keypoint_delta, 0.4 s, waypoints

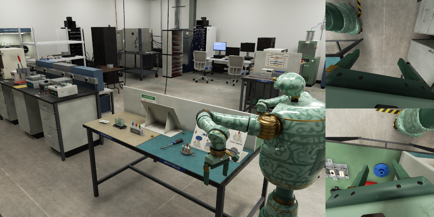R 778 798 1853, 1 100 -1, -35 0 -94, 66. L 238 652 968, 0 100 0, -82 0 -58, 110. Base. Camera 1839, 0 31 95, 100 1 0

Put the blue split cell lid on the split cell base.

R421530539509500497487500507 L499500500501500500501500500 B500500500
